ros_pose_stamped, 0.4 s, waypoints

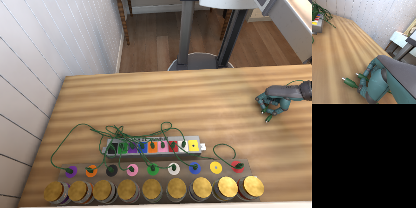R 662 122 -2, 23 -18 -96, -62 -78 0, 0, tips 18 36 105, 19 56 103, 7 32 71, -8 28 65, -17 31 57. Base. Camera 1053 -217 582, -55 -11 -83, -12 99 -5
pose: {position: {x: 0.6615, y: 0.1222, z: -0.0019}, orientation: {x: 0.934, y: -0.325, z: 0.140, w: 0.050}}
gripper: {position: 0.0000}
thumb: {thumb_x: 0.0180, thumb_y: 0.0359, thumb_z: 0.1051}
index: {index_x: 0.0193, index_y: 0.0557, index_z: 0.1029}
middle: {middle_x: 0.0070, middle_y: 0.0318, middle_z: 0.0709}
ring: {ring_x: -0.0076, ring_y: 0.0283, ring_z: 0.0651}
little: {little_x: -0.0170, little_y: 0.0310, little_z: 0.0572}
base: {forward: 0.0000, left: 0.0000, turn_left: 0.000}

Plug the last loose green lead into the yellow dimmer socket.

pose: {position: {x: 0.6808, y: 0.0917, z: 0.0281}, orientation: {x: 0.962, y: -0.231, z: 0.112, w: 0.088}}
thumb: {thumb_x: 0.0190, thumb_y: 0.0474, thumb_z: 0.0977}
index: {index_x: 0.0218, index_y: 0.0447, index_z: 0.0965}
middle: {middle_x: 0.0070, middle_y: 0.0327, middle_z: 0.0693}
ring: {ring_x: -0.0082, ring_y: 0.0288, ring_z: 0.0627}
little: {little_x: -0.0167, little_y: 0.0311, little_z: 0.0576}
